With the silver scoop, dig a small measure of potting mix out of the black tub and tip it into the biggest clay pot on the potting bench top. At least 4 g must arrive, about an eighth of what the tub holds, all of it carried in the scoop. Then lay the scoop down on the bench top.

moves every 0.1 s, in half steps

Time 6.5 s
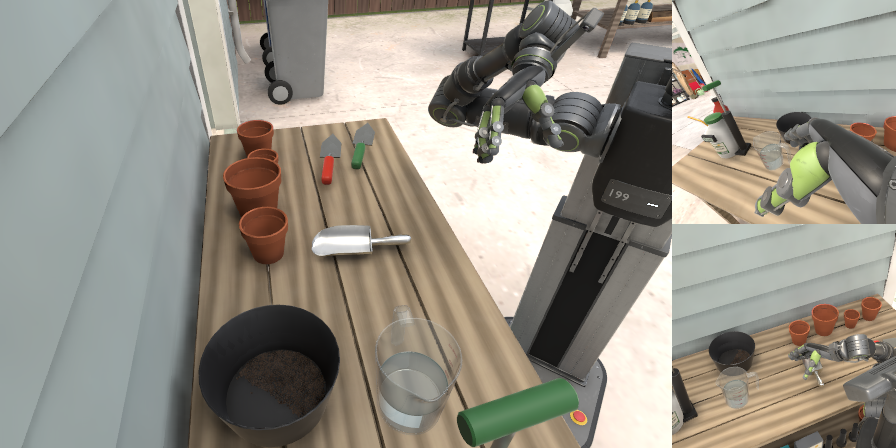C540 R565586393520564426402507480084t516498613i525600610m507602614r489602610l471598591e562611485

R501500499
R498498493t500506500i500495502m500494500r500494501l501496502
R491494486497502500500t500512500i500490503m500488500r500489501l501492504
R478488471493506502500i500490503m500488500r500489501
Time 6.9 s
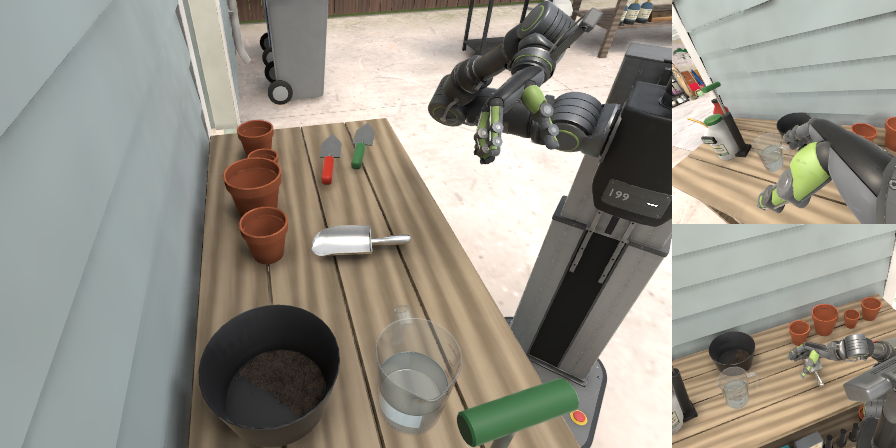C540 R563585392519563424402507481072t516506614i525594612m506594614r489593611l471593593e562611485

R463484455487510502500t500511500i500490502m500488500r500488500l500493503
R448480438483512504500t500510500i500489502m500488500r500489500l500492503
R436478428480514506500t500510500i500490501m500495500r500495500l500492503
R427482419479516511500t500504500i500498500m500495500r500496500
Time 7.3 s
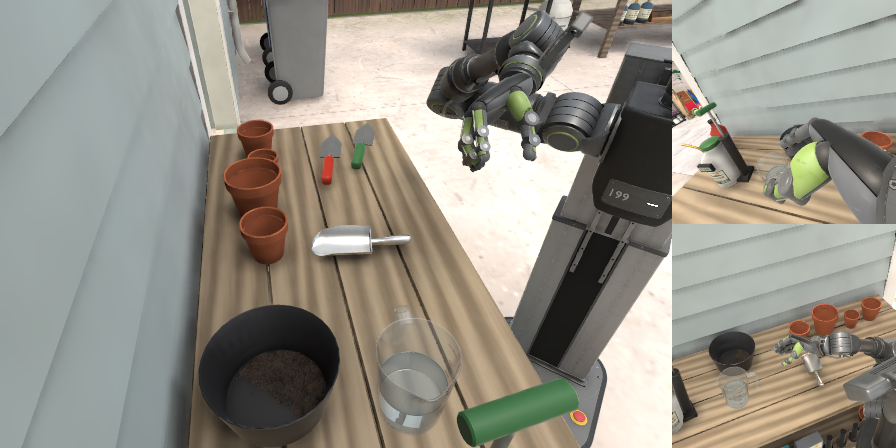C540 R552581379511554417401502488049t516517614i525582614m506583614r489583611l471584597e560605482

R425488420479516514500t500502500i500497500m500497500r500498500l500498501
R423494421481512518500t500499500i500502500m500499500l501498500
R425500422482510522500t501510498i500497500m500498499
R428510425487506526500t500502500i500503500m500499500
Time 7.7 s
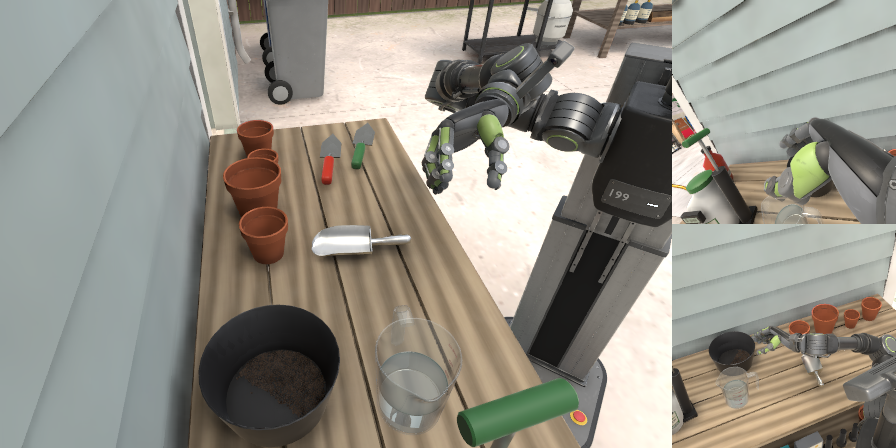C540 R535580363498544410401488497044t517521613i525581614m506581614r489581611l473579598e557598476

R432520429491502530500i500498500
R439528436496498531500
R447534443501494531500t500499500
R454542450507492531500t501514497i500497500m500497499
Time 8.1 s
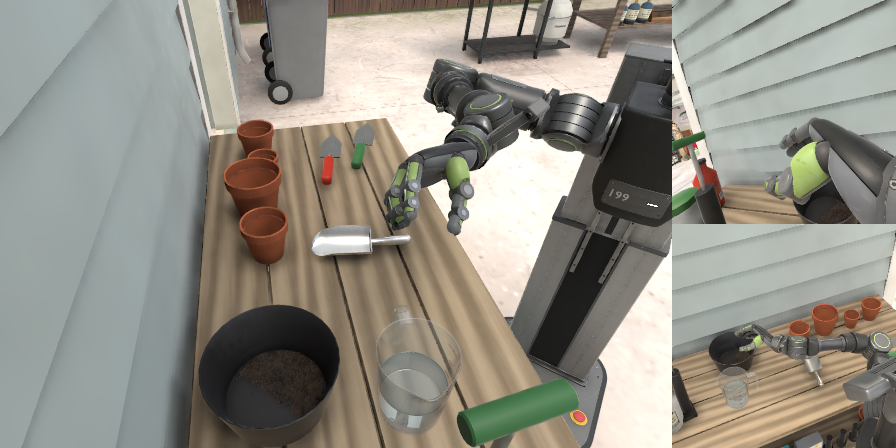C540 R523586350491542410406467494044t516520613i525580614m506580614r489581611l473578598e555595470

R463548458511488529500t500501500i500502500m500500499
R468552467514486529500t500503500m500499500e492510482
R472554474518486528500t499493501i500501500m500502500
R475556483521486525500i500499500
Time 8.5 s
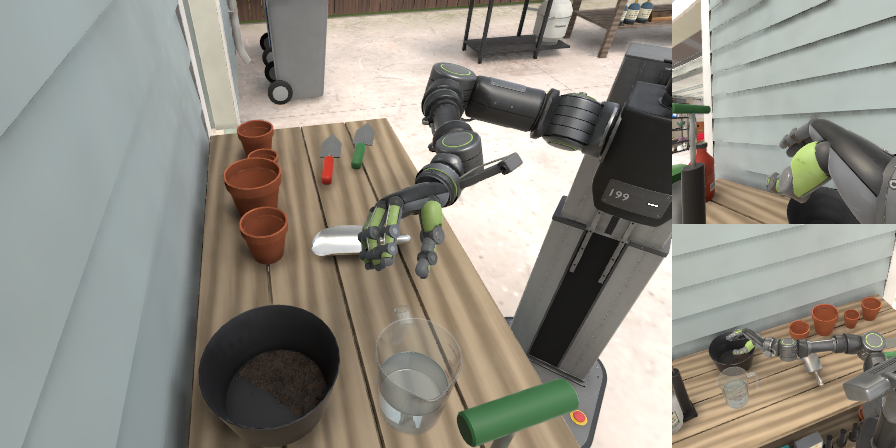C540 R516598343491550414415451480042t516523613i525581614m506580614r489581611l473578598e553595465

R477556490524486522500t500496500m500501500
R477558498525486520500
R479558502526486519500
R476558508526486516500
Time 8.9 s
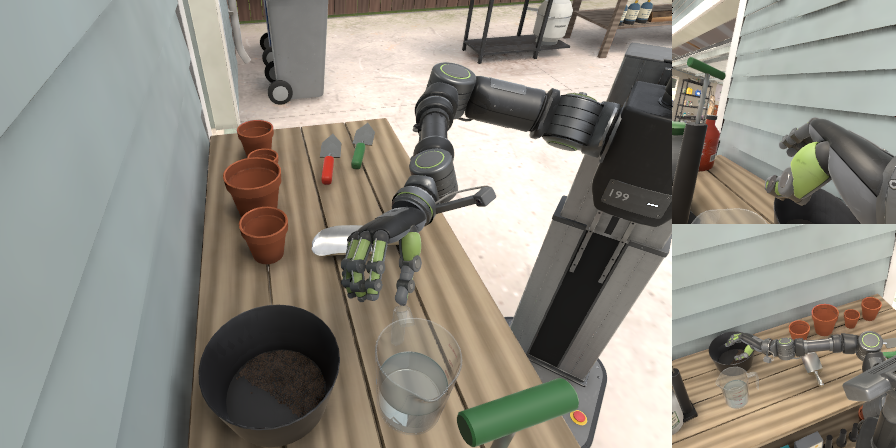C540 R511610343491564424426445463044t516520613i525580614m506580614r489581611l473579598e553595463

R476558514529488513500
R475556518532490513500
R475554524532490513500
R473552529533492514500
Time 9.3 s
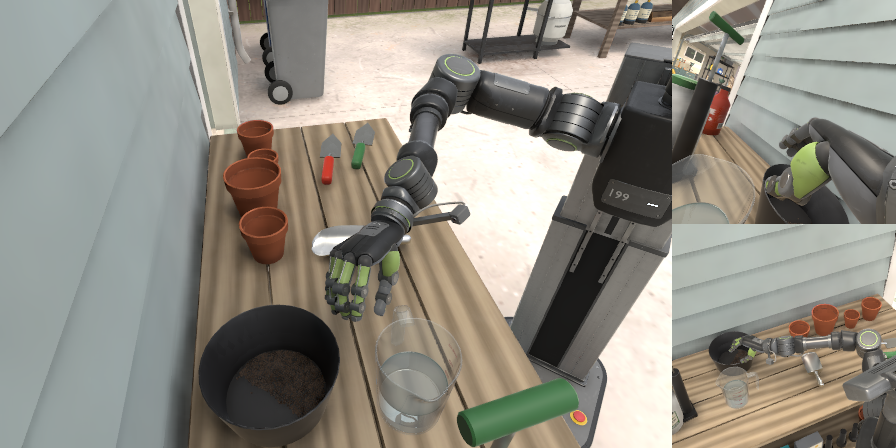C540 R505623348490578438434448445044t516520613i525580614m506580614r489581611l473579598e554591462

R470550535533496514500e508468491
R469546539532498516500
R468544547532500516500e507478495
R469538545530502514500e506482497
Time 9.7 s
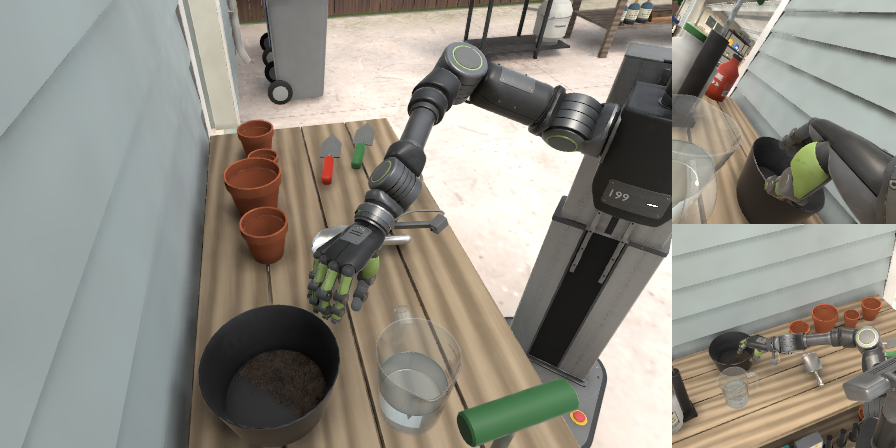C540 R497633357482588457440455434044t516520613i525580614m506580614r489581611l473579598e555585461

R473532541526502513500
R481524529520502510500
R490516520514502508500
R496508510509502505500
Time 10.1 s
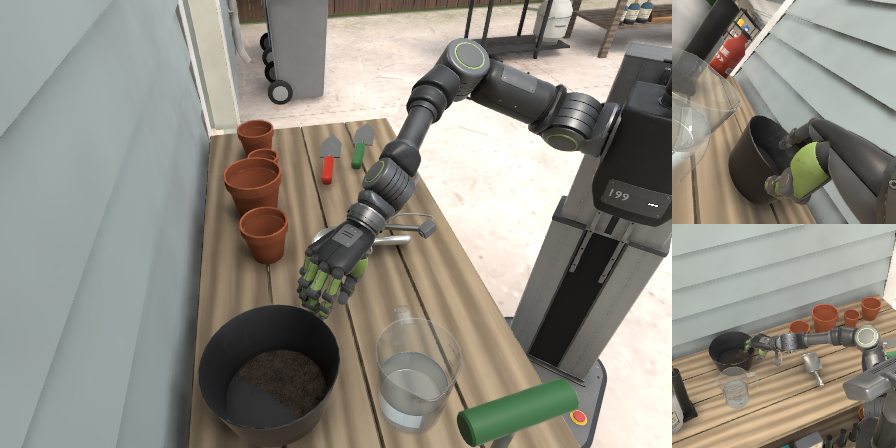C540 R493638363475592469442460429044t516520613i525580614m506580614r489581611l473579598e556583460

hold
R501500501
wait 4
R506496500
R507496498
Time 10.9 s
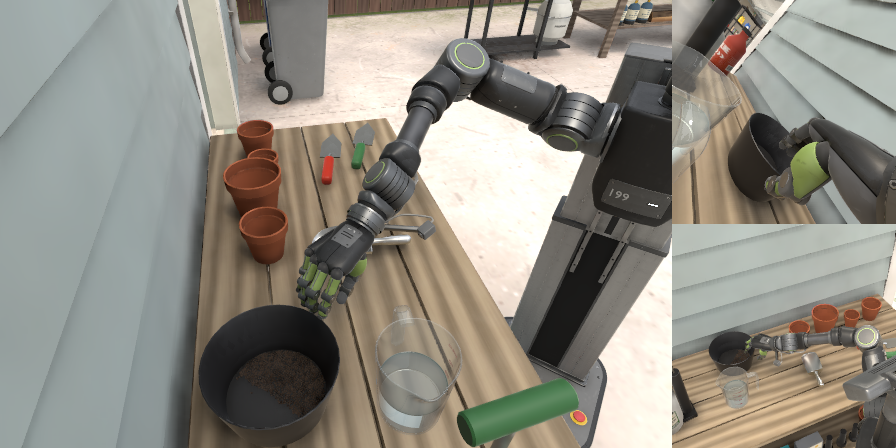C540 R493638363475592470442461429044t516520613i525580614m506580614r489581611l473579598e556584460

hold
hold
Ri500503500l499500500
R501504499t500505500i500499500m500496500r500495500l499498501
R498512496
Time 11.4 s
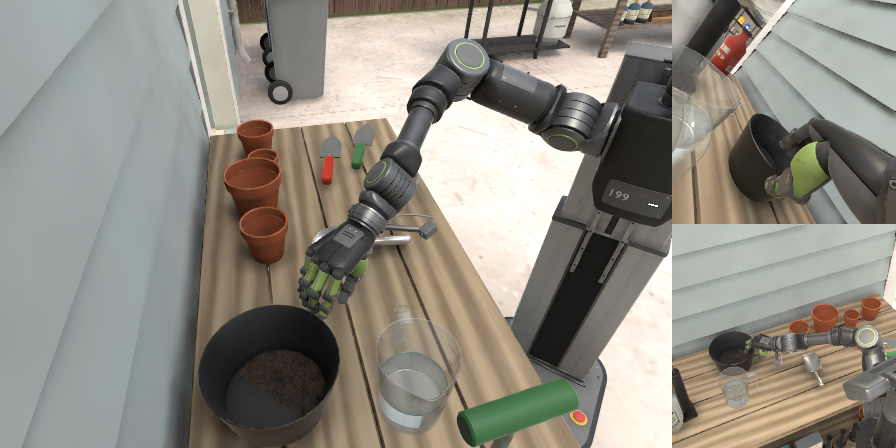C540 R493638363475592470442461429044t516521613i525582614m506580614r489580611l472577599e556584460

R494526492m500496500r500495500
R491534489
R490542488r500499500
R490542488500500500500
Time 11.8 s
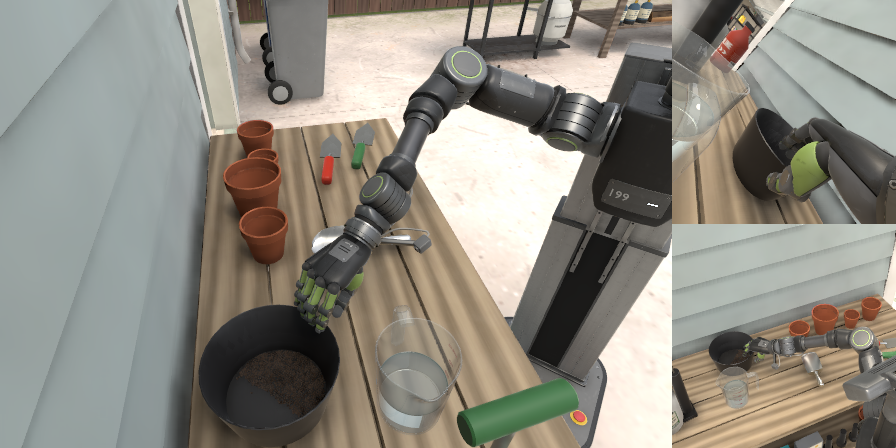C540 R491645361475592470442461429037t516525613i525579614m506576614r489576611l472577599e554587456

R491536489
R494526492i500503500
R497516494t501509498i500499500m500498500
R500508497t500501500i500502500m500499500
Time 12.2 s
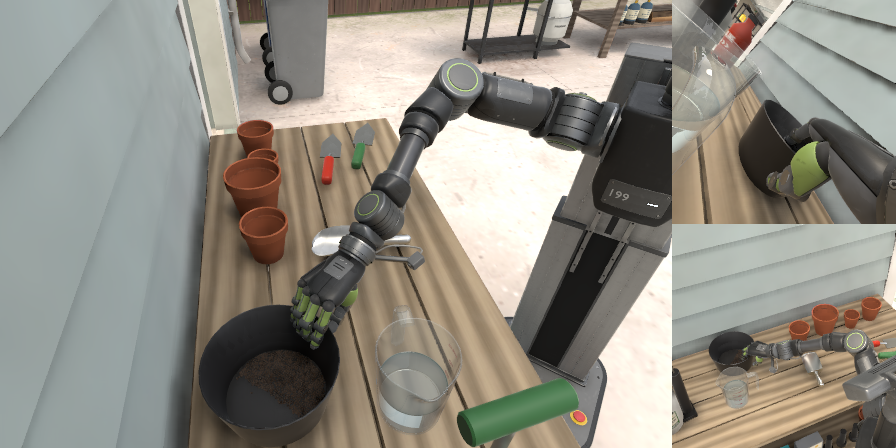C540 R489652359475592470442461429036t516526613i525581614m506575614r489576611l472577599e553591453

Rt500499500i500498500
hold
hold
Rt500503500m500496500r500495500l500497500
hold
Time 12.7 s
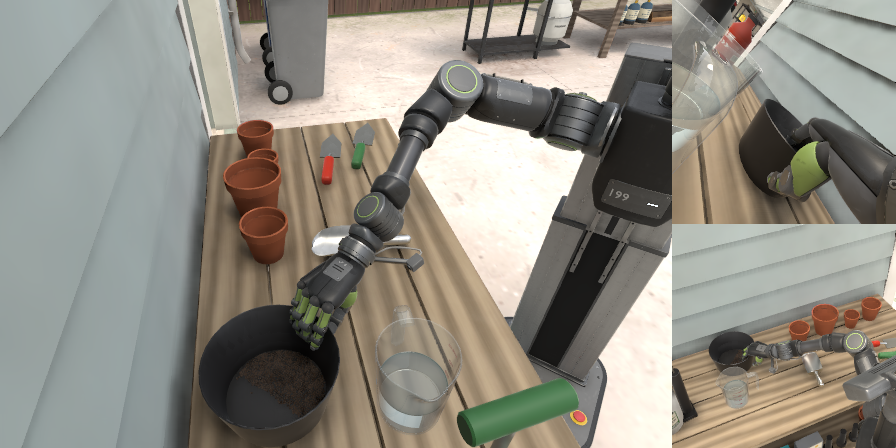C540 R489652359475592470442461429035t516526613i525579614m506574614r489575611l472576599e552591453

Ri500505500r500495500
Rt500503501m500496501r500495500
Rm500496501r500495500
Rt500503500i500501500m500495500r500495500l500505500
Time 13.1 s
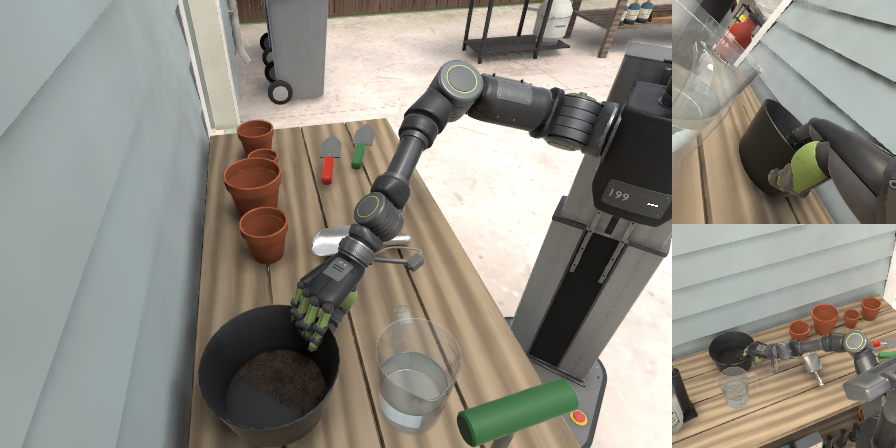C540 R489652359475592470442461429031t517530614i525584614m506569615r489568611l472574599e552591453

Rt500505500m500494500r500494500
Rt500506500m500494500r500494500
Rm500494500r500494500l501502500
Rt500505500m500494500r500494500
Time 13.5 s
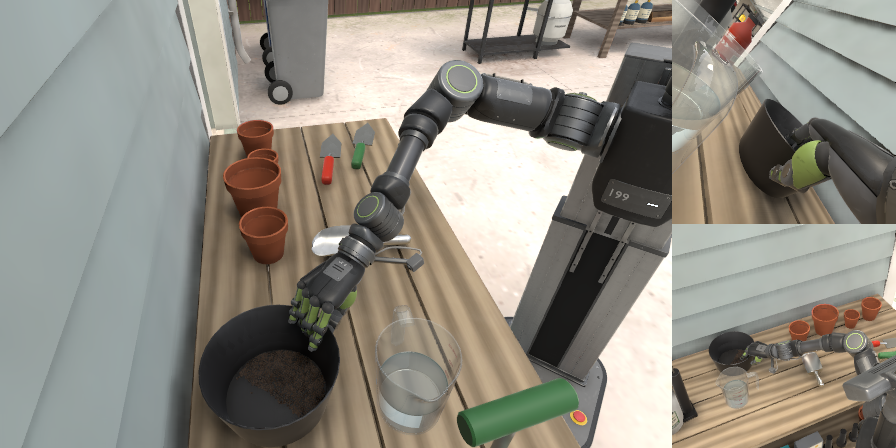C540 R489652359475592470442461429022t517535614i525584613m506562615r489562612l472579598e552591453

Rt500506500m500494500r500494500
Rt500506500m500499499r500494500l500501500
Rt500506500
Rt500506499r500498499
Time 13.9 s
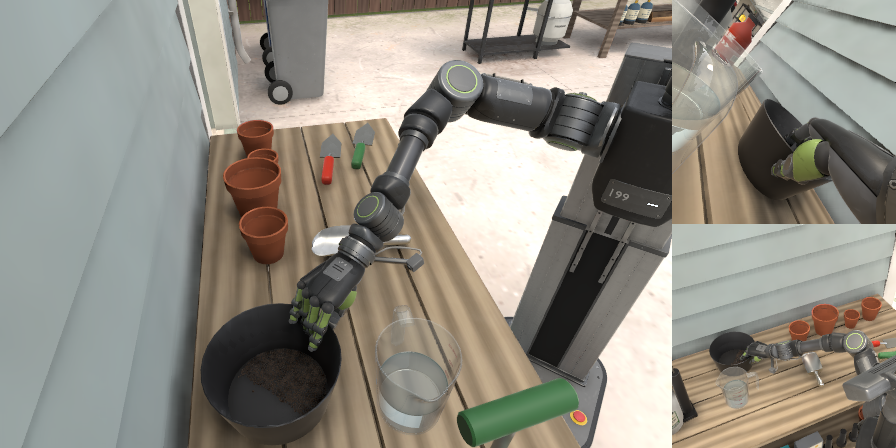C540 R489652359475592470442461429015t516541614i525584613m506559614r489556612l472579598e552591453

Rt500506498i500498500m500499500r500502499l499500500
Rt502518493i499492500m500495498r500510499l500499500
Rt503525488i499488500m500493497
Rt504525488i499489500m500492497l500501500
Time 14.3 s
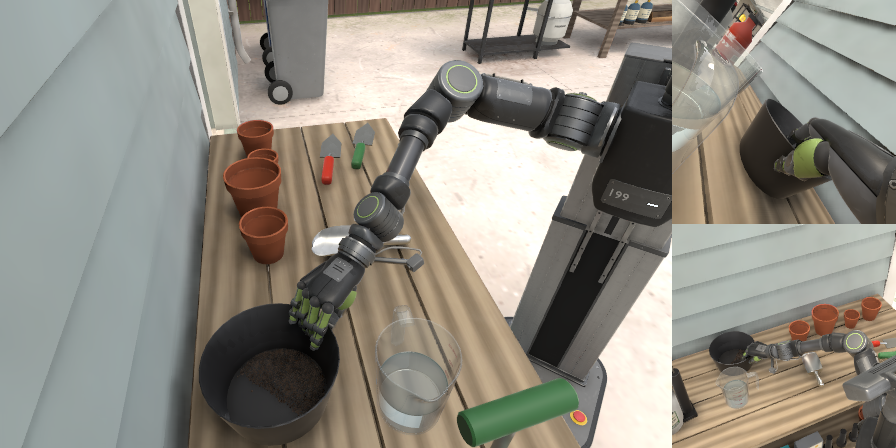C540 R489652359475592470442461429005t517548612i524577614m507561614r489563611l472578598e552591453

Rt502516493i500495500l500503500
Rt502515493i500497500m498487495r500498500
Rt503518490i500495500m498484493r500497499l500499500
Rt504521489l500498500
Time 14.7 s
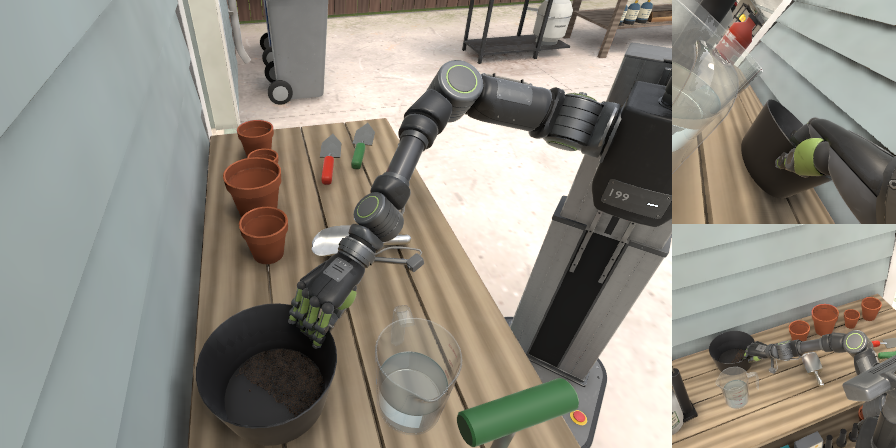C540 R489652359475592470442461429000t517551611i524572614m506562615r489564611l472579598e552591453

Rt504520489r500500499l500498500
Rt503520490r500499500l500497501
Ri500497500r500500501l500497500
hold
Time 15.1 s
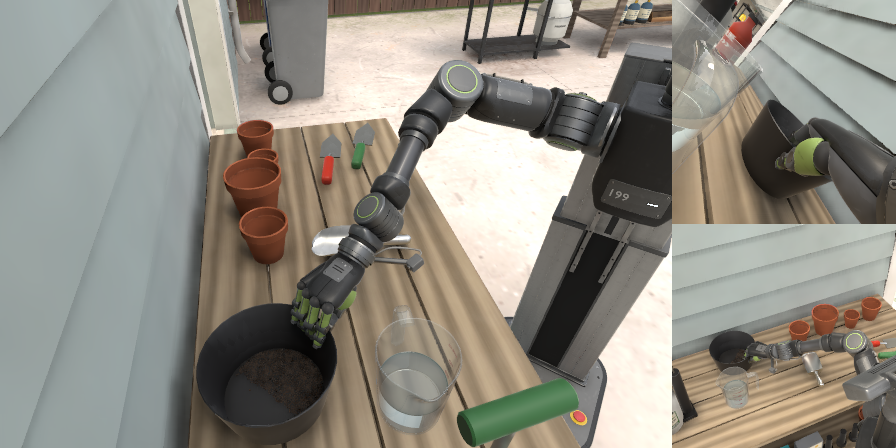C540 R489652359475592470441461429000t517550611i524572614m507561615r489563611l472573599e552591452

Rr500501500l500501500
Rr500503500l500504500
hold
R503494500t504519490r500499500l499500500
R501490501497500500500
R500482503494500497500
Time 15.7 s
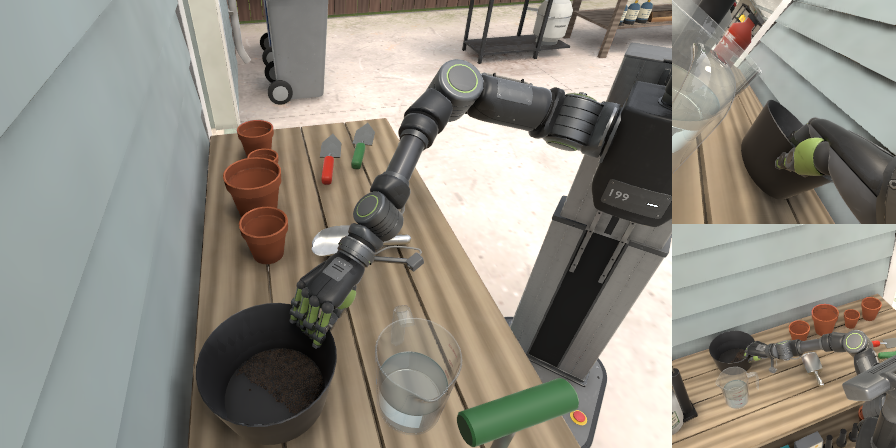C540 R489652359476592469441461429000t517550611i524572614m507561615r489563611l472575599e553591453

R500474506488500492500t503519490r500499500l500501500
R502466507481500485500r500501500
R500462508475500483500t504523487i500494499m499485492r500502500
R498460511471500481500t504526485i500492499m498484492l501499500
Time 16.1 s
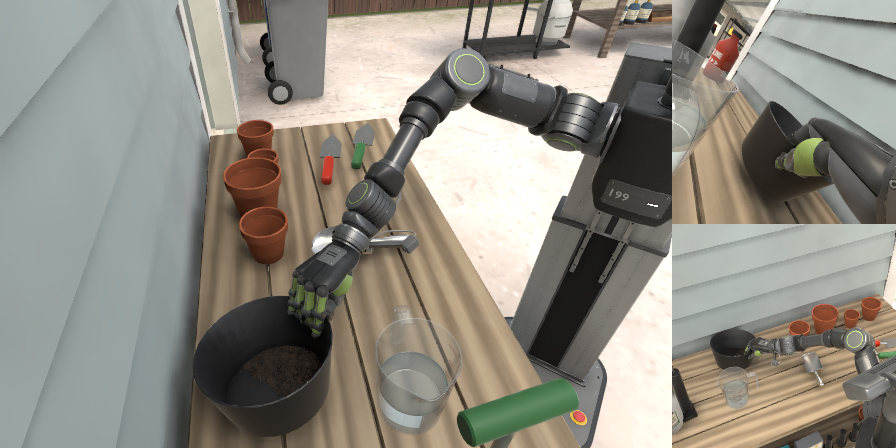C540 R489645360486589457437458435000t518550611i525571614m510561615r489564611l472576599e554585452

R496464513468500479500t505529481i499490498m497483491r500498500l501498500e510476495
R496468513467500477500r500497499e506488500
R498472511468502479500t504529482i499493499m495482491e500500506
R499476510468502479500t504527483i500494499r500501500l500501500e496510513
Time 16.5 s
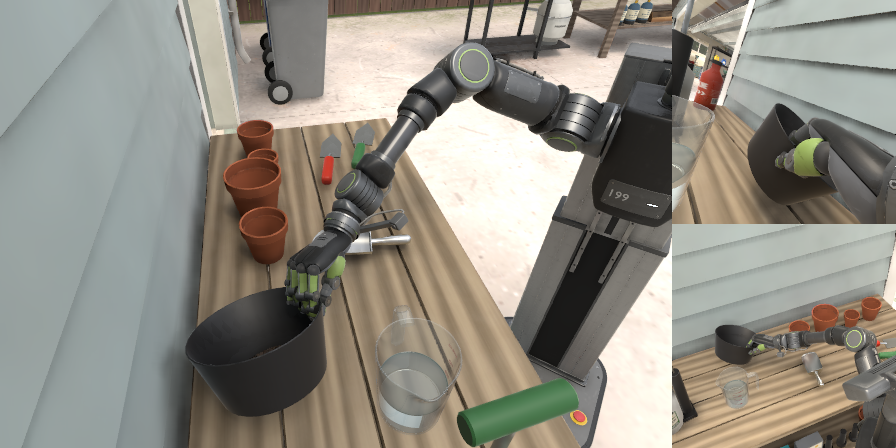C540 R488640362499578438429455445000t518551611i524570613m508560615r489561610l472574599e556582452

R499476510467500477500r500500501e495516514
R502480510467500477500
R503484508468500479500
R502488507468500479500i500492499m498483491r500504500l500498500
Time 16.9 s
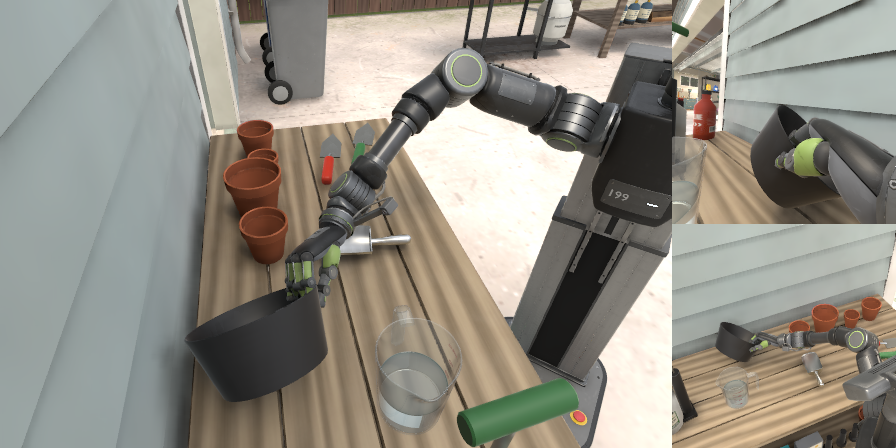C540 R488636363511561422422456455000t518551611i524570613m507560614r489562611l472575599e554586455

R500490508468500479500
R502492507467500477500
R503494508468500476500r500496499l500502500
R503496506467500477500
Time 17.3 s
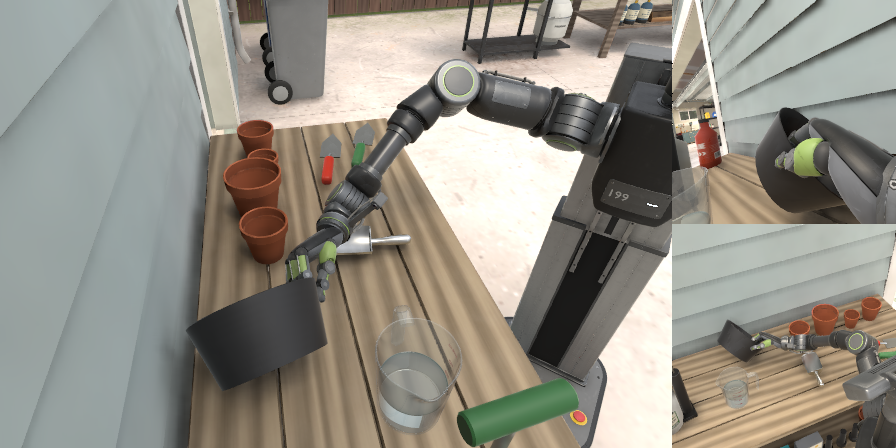C540 R488634364519540410415461464000t518551611i523571614m506559614r489564611l472574599e553591457

R506500503468500479500t503526484r500496499
R506502503469500480500
R504502504471500481500r500501500l500498500
R504502504477500484500
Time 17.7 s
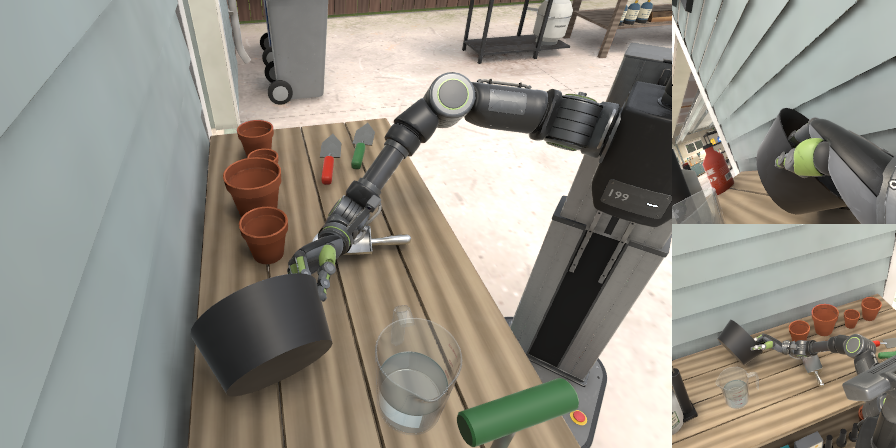C540 R489635364524517404410468472000t518551611i523571614m506559614r489562610l472574599e551597456

R504502501484500491500
R506498500t502526484i501490498r500499500l500502500
R506494500504500504500
R504492501515500511500
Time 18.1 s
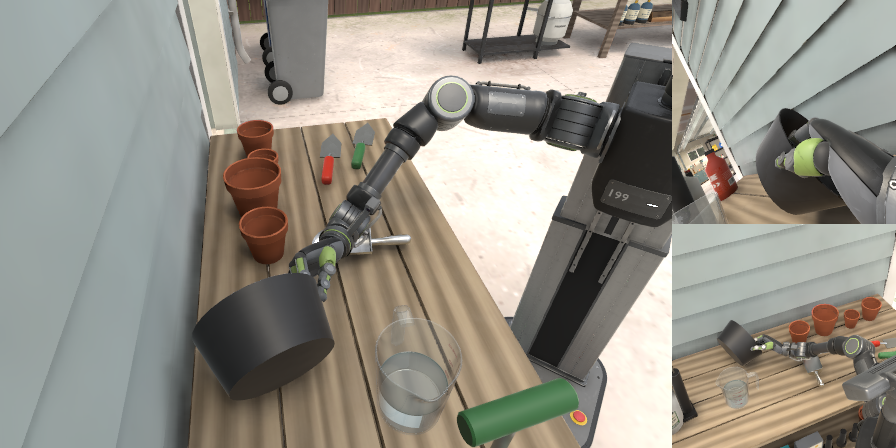C540 R489635364524515404409469473000t517551611i523571613m506559614r489561610l472575599e551598455

R506492503522500518500i501490499r500501500l500499500
R507492501526500522500
R507490501529500524500
R506492500531500526500r500499500l500501500
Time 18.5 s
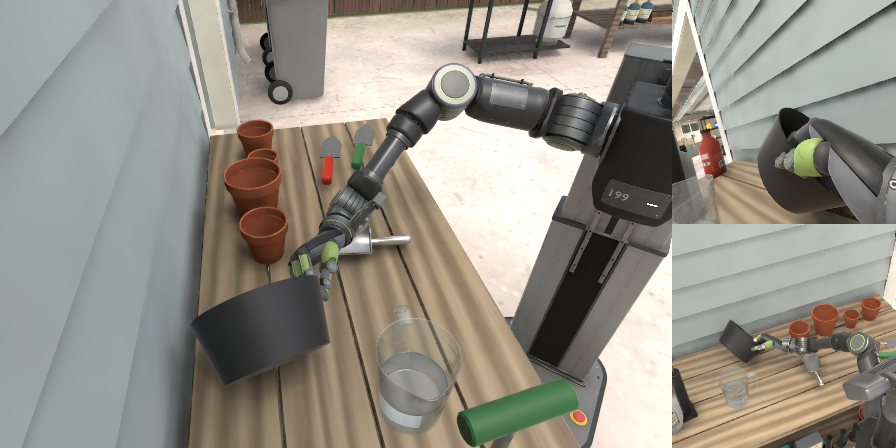C540 R490634365520536409414462466000t517550611i524571614m506558614r489562610l472574599e552594458

R506496500531500526500e509468502
R507500498531500526500
R508500497532500524500t502526484r500501500l500499500
R510504498531500523500
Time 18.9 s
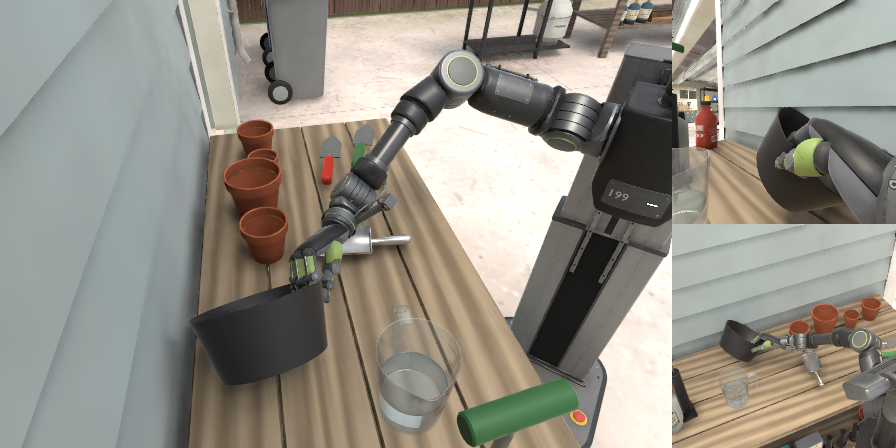C540 R490636364512559420421457456000t517550611i524571614m506558614r489561610l472574599e554588459

R511506497529500524500
R510510495531500526500i500491498r500499500l500501500
R508510494532498524500
R510514495532498524500
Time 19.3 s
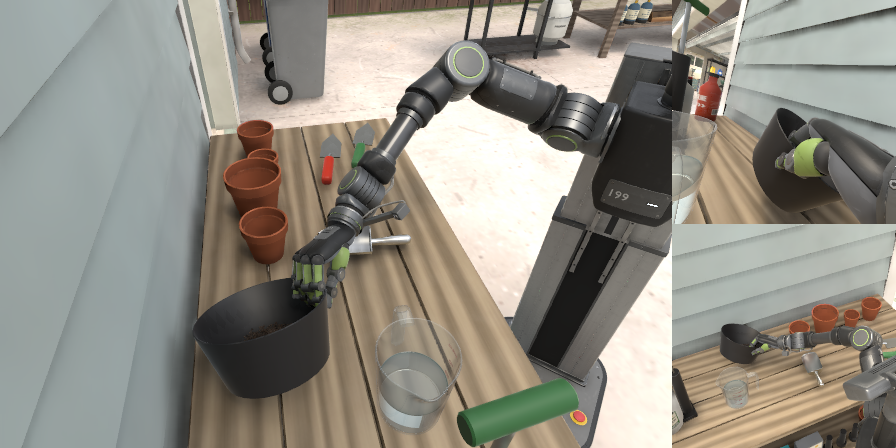C540 R491639364501576435429455446000t517550611i524570613m506559614r489561610l472575599e555583458

R511518494531500526500t502526485m499484491r500501500l500499500
R512522492531500526500
R514524491531500523500
R512528492531500523500t502525485r500499500l500501500
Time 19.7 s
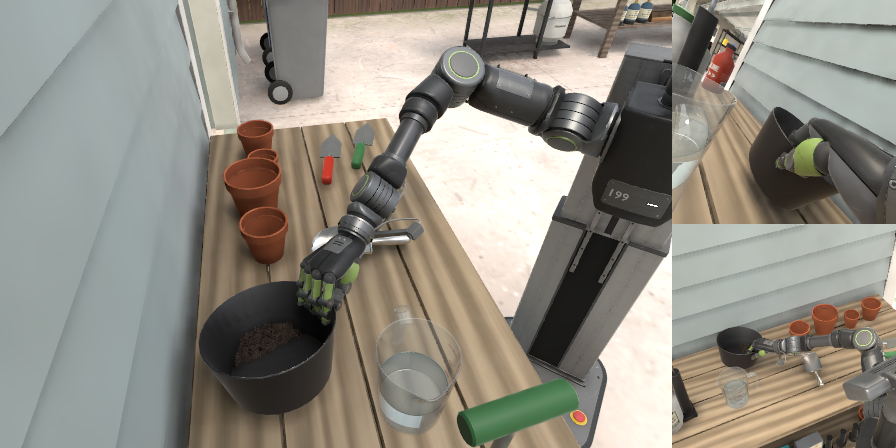C540 R493645362488588454436457436000t516550611i524569613m505559614r489562610l472574599e555587460

R508526497528500523500
R506526497524500522500
R507522495518500516500t503524486i500493499m500481490r500501500l500499500
R507520495512500511500
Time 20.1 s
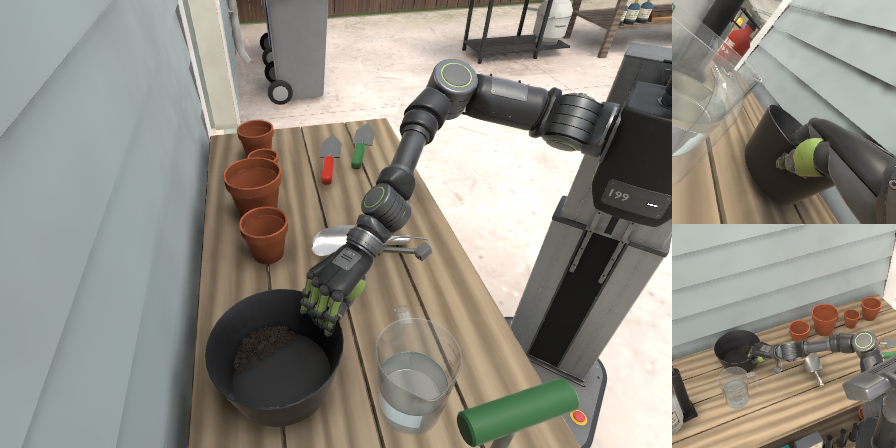C540 R494651362476592469441461430000t515551611i524569613m505560614r489561610l472574599e553593461

R504514498
R504508501r500499500l500501500
R504502501
hold
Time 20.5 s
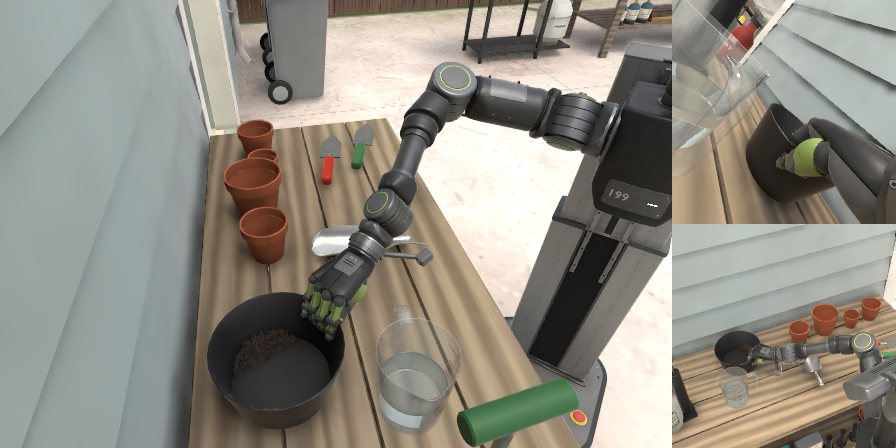C540 R494653362475592469441461429000t515551611i524569613m505560615r489561610l472575599e553595460

Rt503523487m500480489r500501500l500499500
hold
hold
Rr500499500l500501500
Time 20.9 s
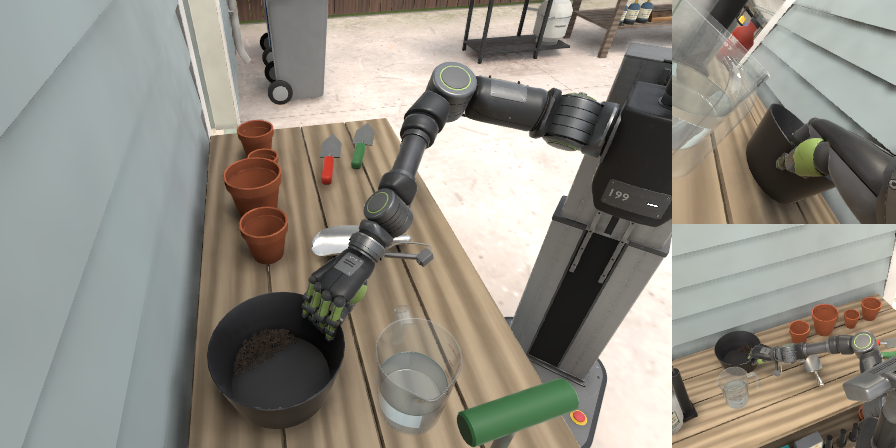C540 R494653362475592469441461429000t515551611i524569613m505560614r489562610l472574599e553595460

hold
R506496497
R507496493r500501500l500499500
R511496488
R511496488
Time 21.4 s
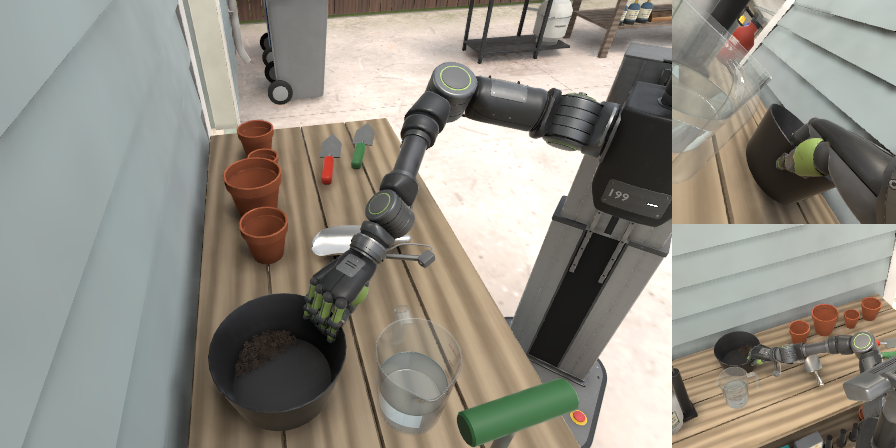C540 R495653361475592469441461429000t515550611i524569613m505560614r489562610l472574599e552594459

R512496490
R510498493t504523487m500480488r500499500l500501500
R506498497
hold
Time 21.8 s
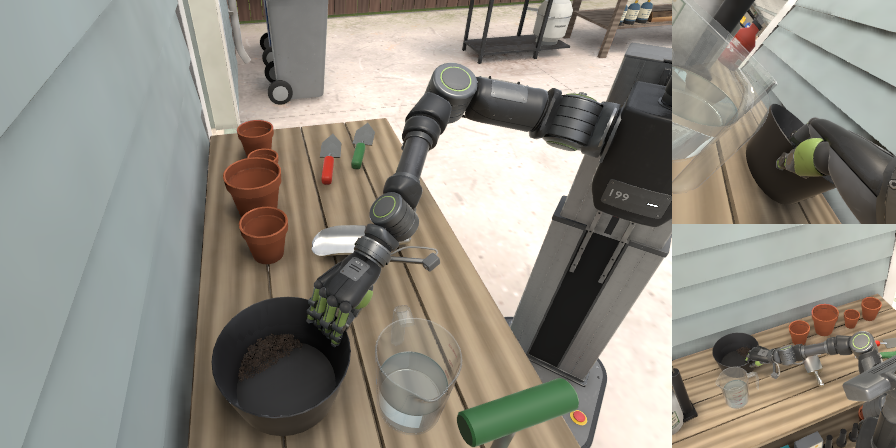C540 R496653359475592469441461429000t516550611i524569613m506560614r489562610l472575599e552595459

hold
Rr500501500l501499500
R503496500501500501500
R501496501
Rr500499500
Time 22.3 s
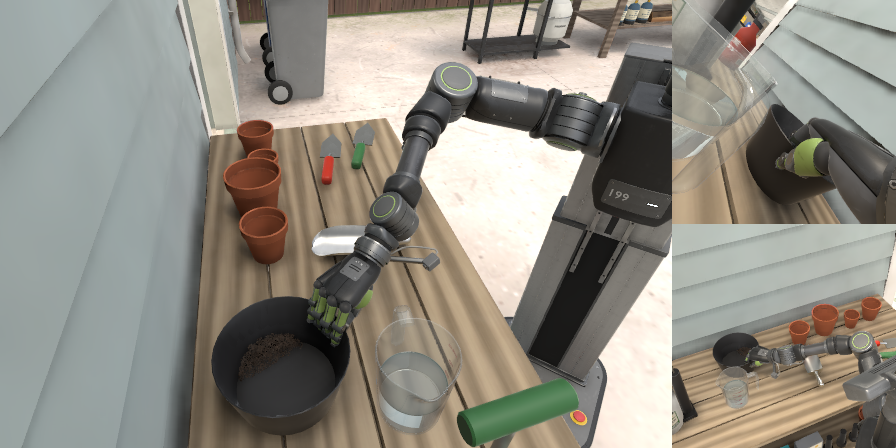C540 R496653359475592470441461429000t516550611i524569613m506560614r489562610l472574599e552594458

hold
hold
Rt502515493i500496500m500487494
Rt500503499i500499500m500498499r500501500
Rt500499500i500501500m499501500r500502500l500501500
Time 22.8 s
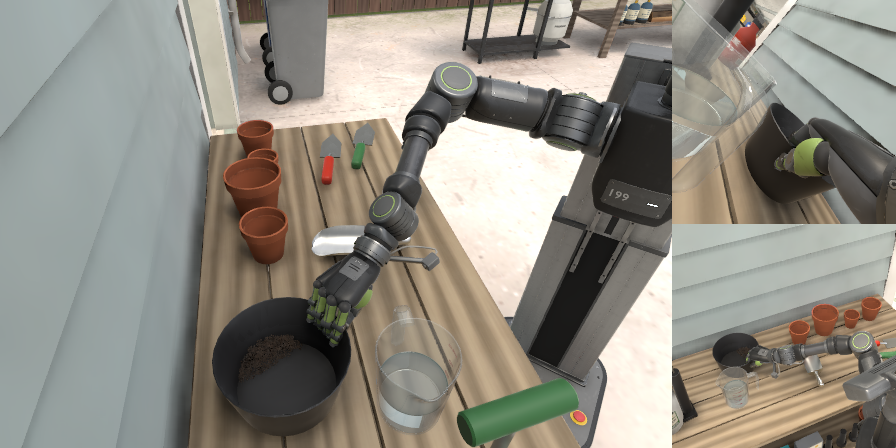C540 R496652359475592470441461429001t517548612i524570614m507560614r489561610l472574599e552594458

Rm498502500r500503500l500502500
Rt500500499i500504500m499502500r500503500l500503500
Rt500499499i500506500m500502499r500503500l500503499
Rt499488500i500512500m500509500r500508501l500507498
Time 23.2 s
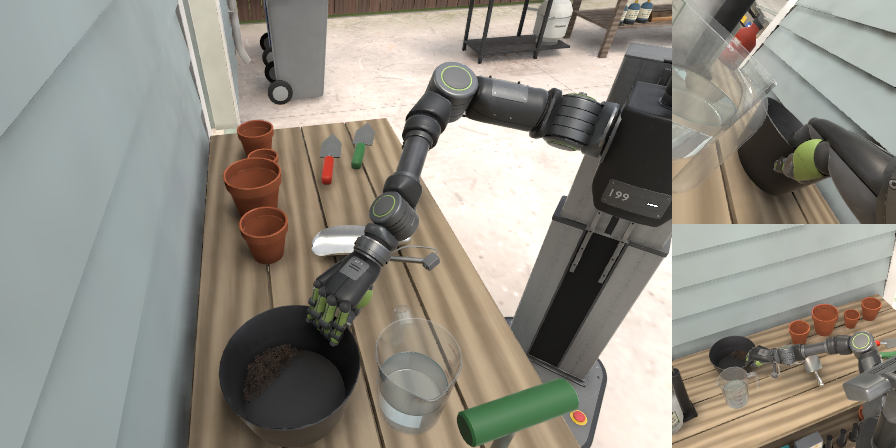C540 R496652359475592470442461429005t516546612i524570614m506563614r489565610l473576599e552594458

Rt500476500i501522499m500513500r500515501l499513496
Rt500474500i501522498m500514500r500515501l499514496
Rt500483501i501513499m501510500r500509500l499509497
Rt500493501i501503500r500503500
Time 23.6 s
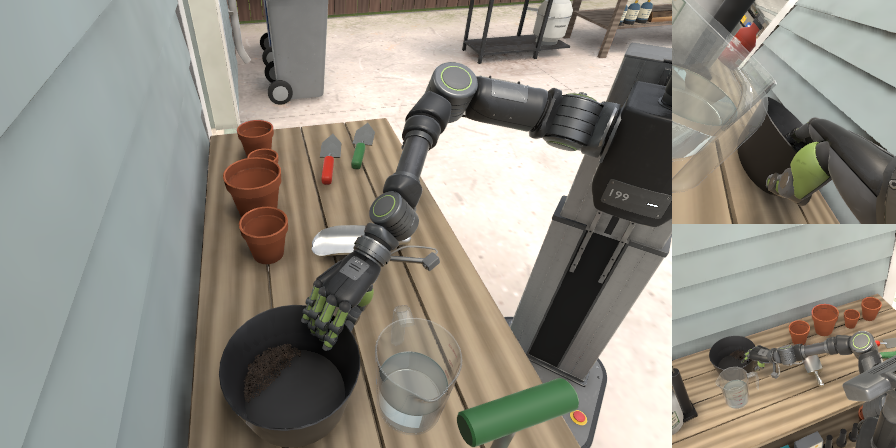C540 R496652359475592470442461429046t516522613i524589613m506578614r489580611l472588595e552594458

Ri500498500l500499500
Ri500497500m500501500l500498501
Ri500497500
Ri500498500l500497501
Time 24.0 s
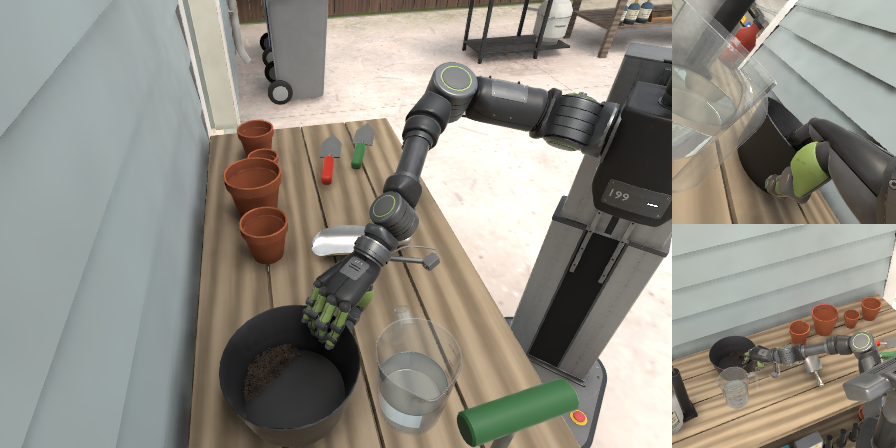C540 R496652359475592470441461429043t516521613i524582614m507579614r489580611l472587596e552594458

Ri500499500l500496501
Ri500499500l500495501
Ri501499500l500496501e501492496
Rl500498501e502480489
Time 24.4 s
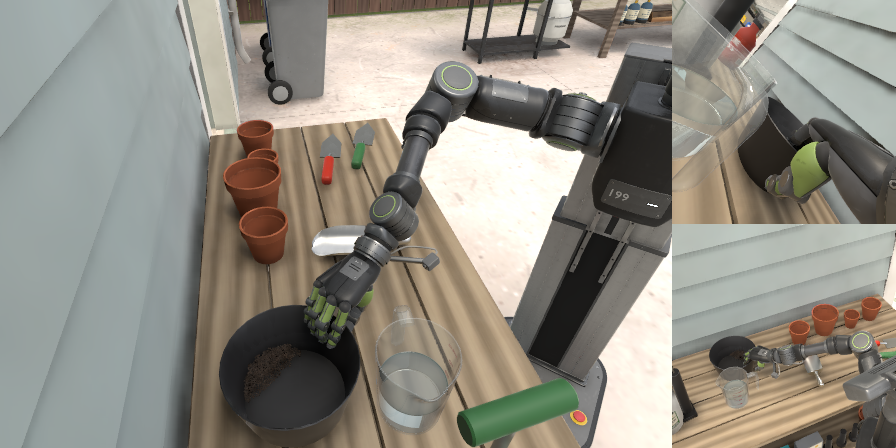C540 R496653359475592470441461429041t516521613i525578614m507579614r489580611l472582597e552594458

Re505472486
R503496500i500502500l500499501
R504494501
R504488504e504486501
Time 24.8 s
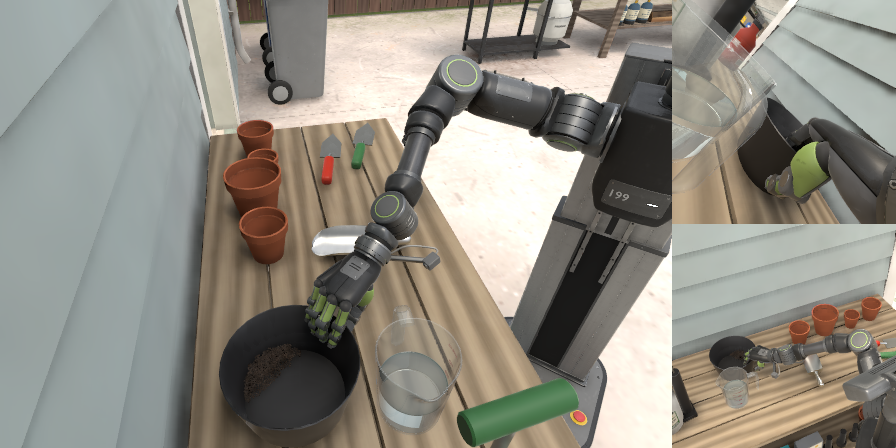C540 R496652360475592470441461429041t516521613i525578614m507579614r489580611l472580598e553590456

R509474508
R513460512
R516448515
R519444520501496499500
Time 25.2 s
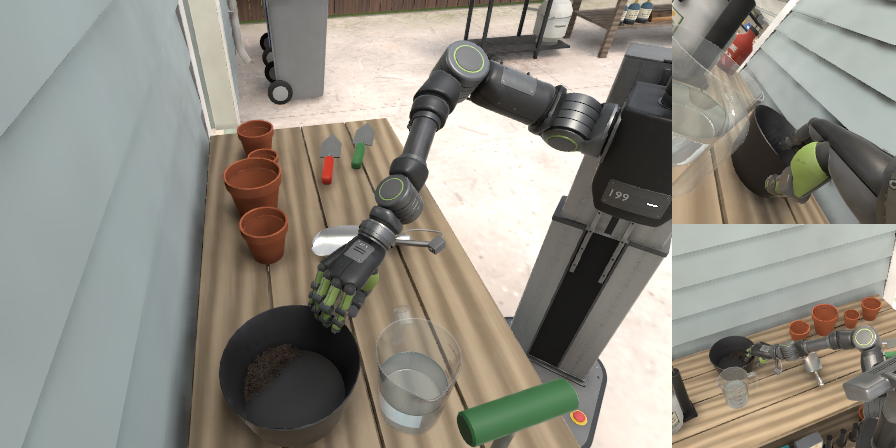C540 R498644362475592470442461429042t516521613i525579614m507579614r489580611l472580598e555584459

R524450530501492499500
R527462541501486499500
R531480558501478496500
R534494572503472494500
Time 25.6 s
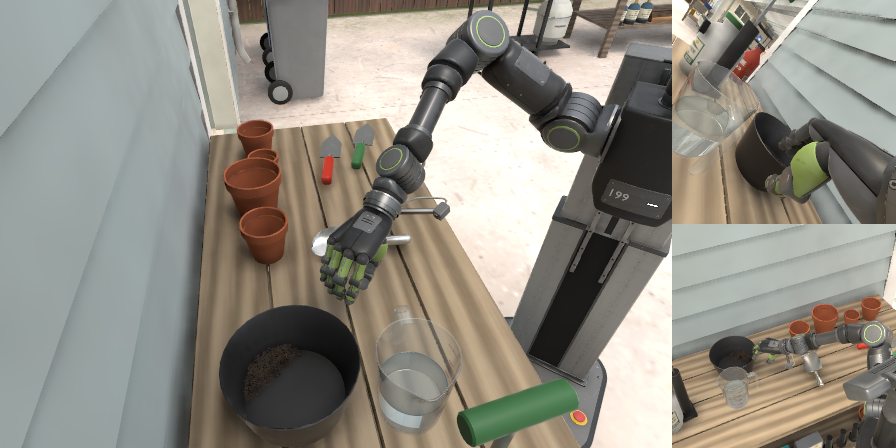C540 R504637372481593468450462422042t516521613i525579614m507579614r489580611l472580598e563572463

R537504583504470493500e555430485
R542508587505468491500e548440474
R542508590505466491500e540454469
R543510592504464493500e529470475
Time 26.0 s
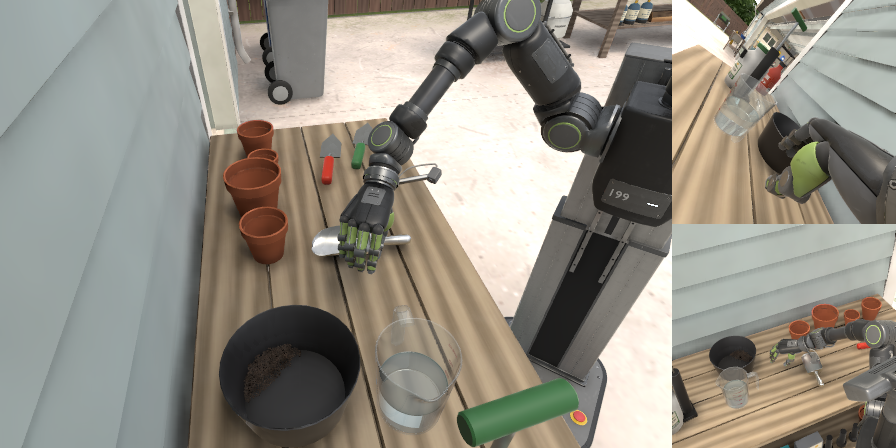C540 R512639390492594467467466412042t516521613i525579614m507579614r489580611l472580598e573560460

R543512592504464493500e519482474
R543512594505466491500e510486466
R543510594505466491500e501492457
R543508594505466491500e494500454
